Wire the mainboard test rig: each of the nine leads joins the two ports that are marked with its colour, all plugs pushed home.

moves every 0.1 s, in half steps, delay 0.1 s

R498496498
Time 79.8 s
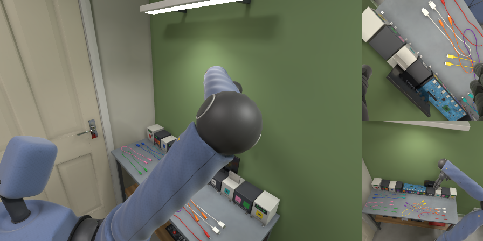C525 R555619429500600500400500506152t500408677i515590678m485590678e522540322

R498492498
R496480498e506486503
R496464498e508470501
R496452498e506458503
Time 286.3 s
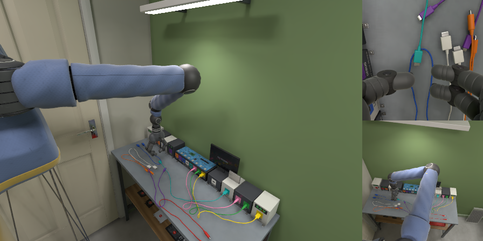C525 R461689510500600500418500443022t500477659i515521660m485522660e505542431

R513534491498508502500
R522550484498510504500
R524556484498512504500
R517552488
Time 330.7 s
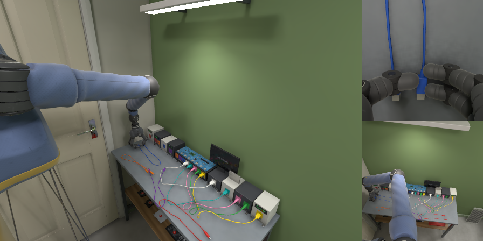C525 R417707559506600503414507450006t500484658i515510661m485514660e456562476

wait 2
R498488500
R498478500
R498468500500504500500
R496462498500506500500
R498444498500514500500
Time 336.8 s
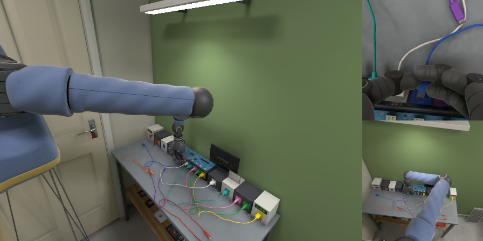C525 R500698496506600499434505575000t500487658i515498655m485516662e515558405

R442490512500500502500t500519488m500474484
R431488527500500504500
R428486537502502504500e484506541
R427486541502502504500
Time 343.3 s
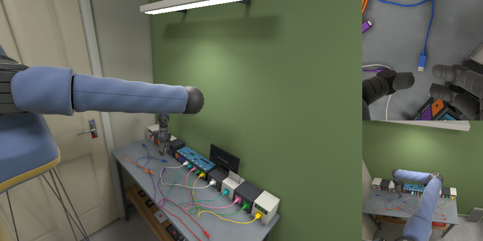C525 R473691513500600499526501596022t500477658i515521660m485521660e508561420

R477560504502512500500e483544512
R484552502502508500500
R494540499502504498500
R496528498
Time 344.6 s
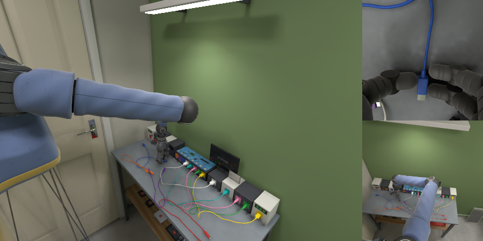C525 R469708514500600500534500594013t500482658i515517660m485518660e503573423

Rt500498500i500495500m500500499
Ri500495500
Ri500495500
Ri500494500
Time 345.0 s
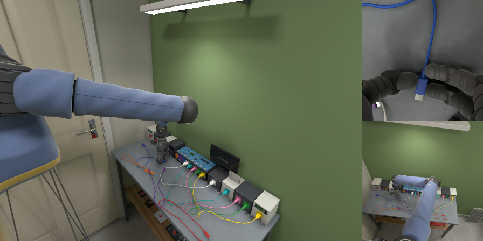C525 R469708514500600500534500594010t500482659i515512660m485516660e503573423

Rt500504498i500497498m500498499
hold
Rt500505498m500497499
Rt500504499i500497498
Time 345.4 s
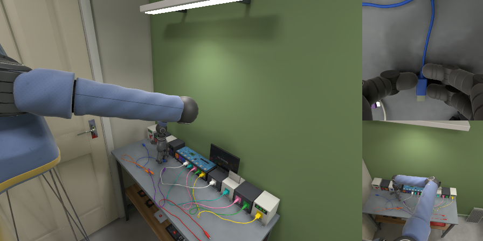C525 R469708514500600500534500594008t500482658i515509660m485516659e503573423

Rt500504499m500496499
Ri500496498
Rt500505498i500495497m500495498
hold
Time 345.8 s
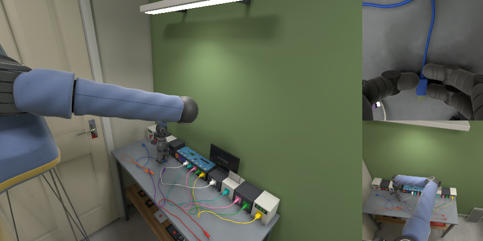C525 R469708514500600500534500594007t500483658i515510660m485516660e503573423

Rt500506497i500494497m500494498
hold
R498496500
R498488500t500508496i500493496m500494497
R496478500
R496466498500498500500t500509496i500492496m500492497
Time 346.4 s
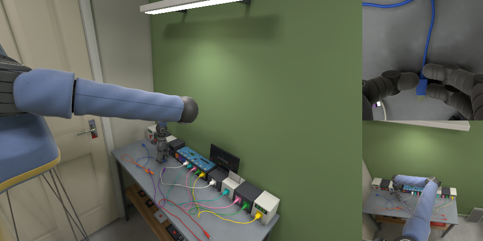C525 R469707514500600500534500594007t500484658i515509660m485516660e504572423

R494458497500492500500
R489442493500480500500t500510495i500491495m500492496e512460499
R488430485500468500500e517448496
R498434476498458498500t500511494i500490494m500490495
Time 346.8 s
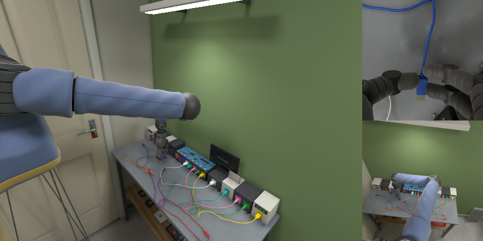C525 R468699513500600500527500596006t500484658i515509661m485516660e506567422

R512450465496452498500
R526468459496448498500t500512493i500489494
R539482454496448498500m500489495
R544496448496448498500t500513493i500489493e520472464
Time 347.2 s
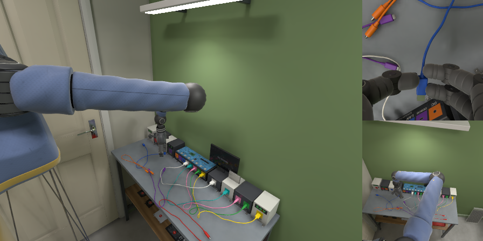C525 R471688506502600499492501600006t500484658i515509661m485515660e510557417

R550500449498450496500i500488493e520474460
R550504449498450496500t500514492m500488494e521480454
R551510451498450496500e519486456
R552518463498456496500t500515491i500487492m500487494e514492465
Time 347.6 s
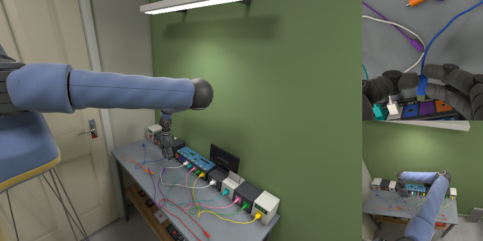C525 R482688495504600499455503589006t500484658i515509661m485515660e515551408

R548530479498466496500e506506481
R538538498500482498500e498518500
R527538515500494500500t500516490i500485491m500486493
R520526520
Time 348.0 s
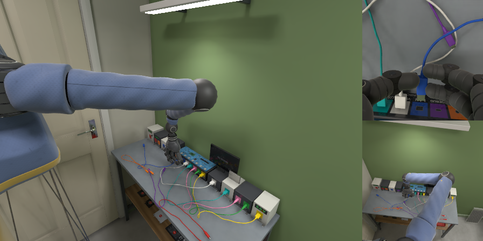C525 R493695490506600500434504575006t500484659i515509661m485515660e517551403

R516510518t500517489m500485492
R509502509
Rt500516490i500486491m500487493
Rt500516491
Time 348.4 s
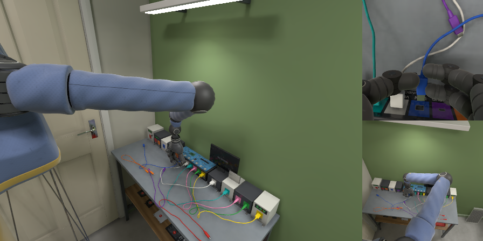C525 R497699493506600500434504575006t500484659i515509661m485515660e515553406

R496496500
hold
R502496504500500502500
R505494509501500506500
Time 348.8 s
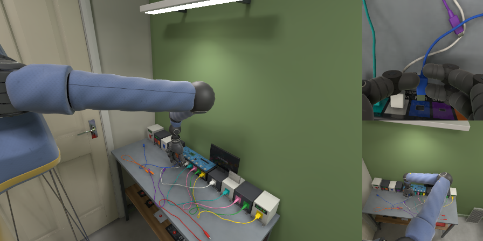C525 R497699493506600500434504575005t500484659i515509661m485515660e516553406

R507494509501500508500
R509494509499500506500
R507494509
R507496509
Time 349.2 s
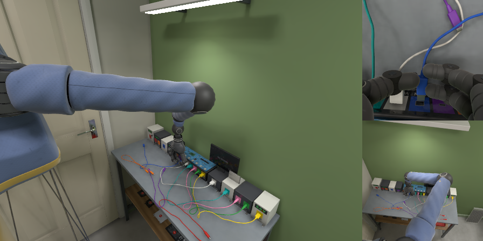C525 R499698495502600500433501575005t500484659i515509661m485515660e516554405

R507498507
R505498507
Rt500518489i500484490m500485492
Rt500520487i500483489m500484491
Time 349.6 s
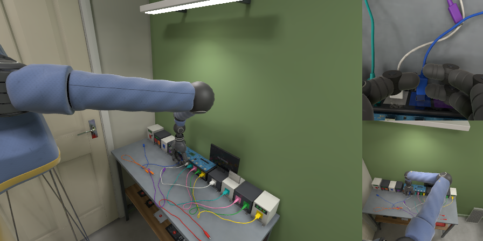C525 R500698496501600500434501575005t500484659i515509661m485515660e515554406

Rt500522485i500481487m500482490
hold
R504496504
R505496507500498500500
R509496509500498502500
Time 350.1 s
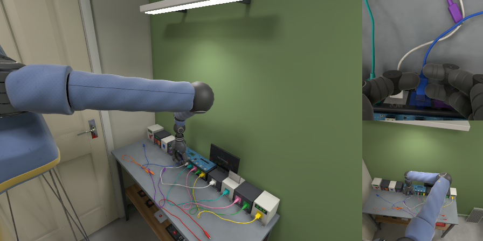C525 R501698497501600499434501575005t500484659i515509661m485514660e515554407

R511496513
R514496516
R514496516500498502500
R515498514
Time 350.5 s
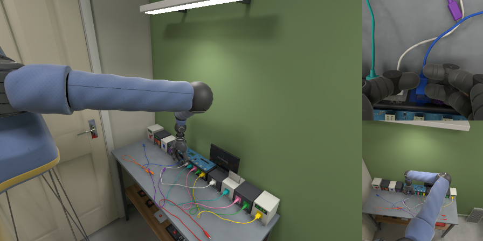C525 R501698497500600499433501575005t500484659i515510661m485514660e515554408

R513498513500500500500
R511498511
hold
hold
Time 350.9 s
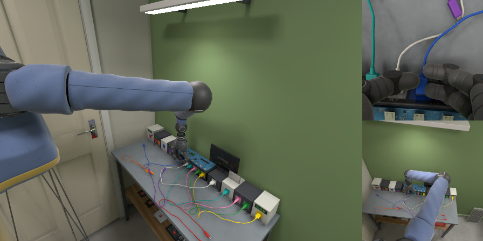C525 R502698498499600498434501575005t500484659i515510661m485514660e514554409

R509498507502496498500
R509500507504496498500
R509500507504494496500
R511500507504494496500
R511500509504494496500
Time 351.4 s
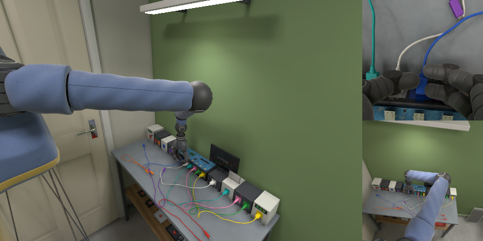C525 R502698498501600499432502574005t500484659i515510661m485514660e514554409

R511500509504494496500
R511500509504496498500
hold
hold
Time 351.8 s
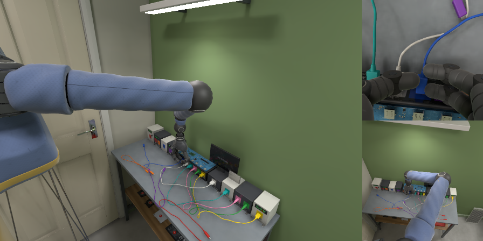C525 R502698498503600500431502572005t500484659i515510661m485514660e515554408

R504498504e500498504
R498496502502500498500i500480487m500482489
Rt500516489i500486491m500487492
Rt500505496i500499496m500497497
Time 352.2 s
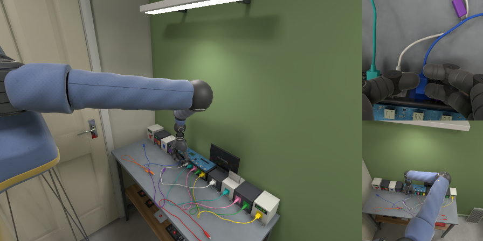C525 R502698498504600500431503572005t500484659i515510661m485514660e515553408

Rt500496499i500508498m500504499
Rt500495500i500510499m500505500
Rt500494500i500509500m500505500
Ri500504501
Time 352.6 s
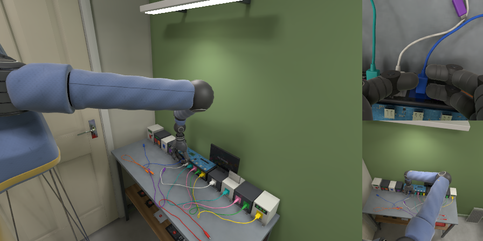C525 R503698498504600500431502572012t500482658i515515659m485517660e515552408

Rt500497501i500501500m500501500
R496494498
R491478493
R481462486500502500500
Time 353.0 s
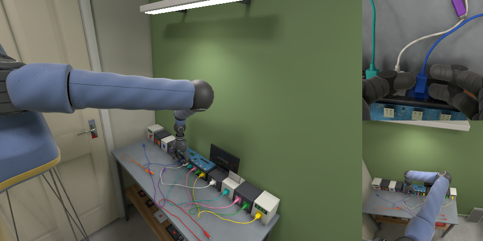C525 R502697498504600501431502572019t500478658i515519660m485520660e515552408

R461456472500510502500t500501500
R442462460500522504500t500502500
R440472462500536504500e509500475
R445478472498546502500t500500499i500501500m500501500
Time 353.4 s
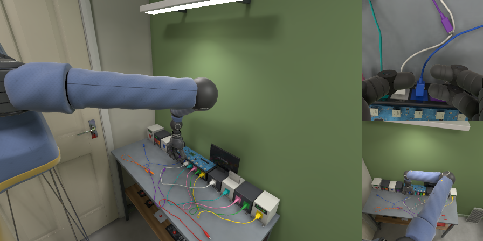C525 R495690493503600501437501578018t500479659i515519660m485519660e518549401

R450484481498552502500t500499500
R454486481500554502500t500499500
R454486481500554502500
R454484481500552500500e501510494
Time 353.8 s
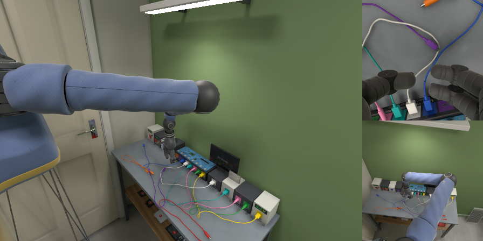C525 R484686488501600500470500595019t500479659i515520660m485520660e518551398

R453484483500552500500e500508496
R453484483500552502500e501512492
R454486481500554502500e501514490
R454486481500554500500
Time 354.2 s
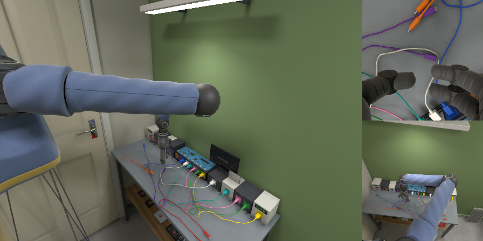C525 R475683484501600500509500600019t500479659i515520660m485520660e519553396

R456486481500552500500
R455484483500552502500
R456486481500550502500
R457488484500548500500e500508498
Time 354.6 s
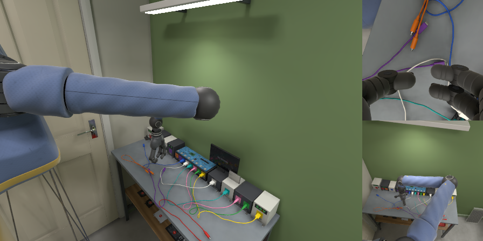C525 R465680480501600500547500588019t500479659i515520660m485520660e518556395

R465488488500538500500
R475490491500526500500
R486494495500514500500
hold
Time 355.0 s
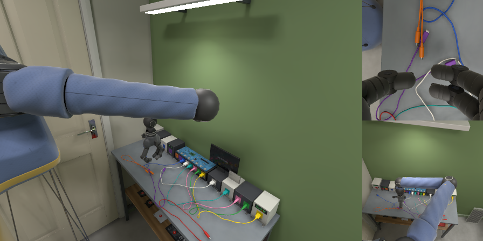C525 R458678477501600501571499571019t500479659i515520660m485520660e518557396

hold
hold
R496516504502498498500
R493538507504496496500
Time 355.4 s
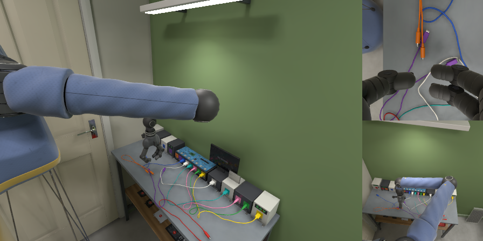C525 R458680477501600501572499570019t500479659i515520660m485520660e518558396

R491558509507494493500
R489570509509494491500e489540507
R489574511509494491500
R491572511509494491500
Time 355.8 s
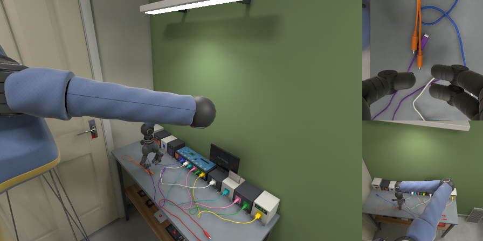C525 R457692479506600505569492572019t500479659i515520660m485520660e516565398

R493560507509496495500
R494546503506498497500
R496532500
R498520502
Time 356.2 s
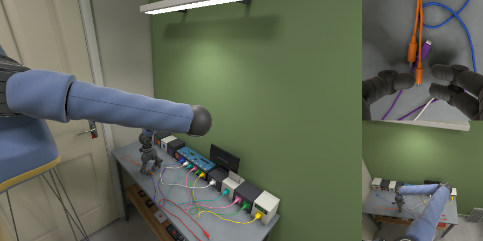C525 R456705480509599510567487573019t500479659i515520660m485520660e514574398

R500508504
R501500506e500496504
R507496511
R509496513
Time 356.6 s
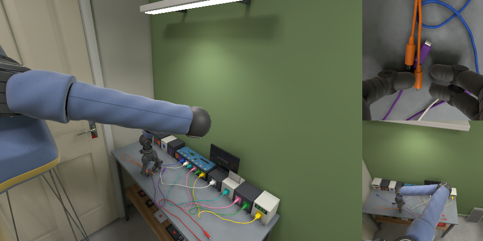C525 R457707482509599510566486573019t500479659i515520660m485520660e513575399

R511498513
R511498513
R510498515
R509496513
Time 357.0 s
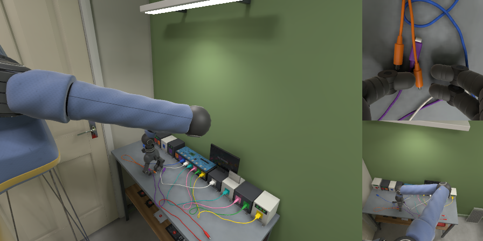C525 R459707484509599510566486573019t500478659i515520660m485520660e513575399

R505496509
hold
hold
hold
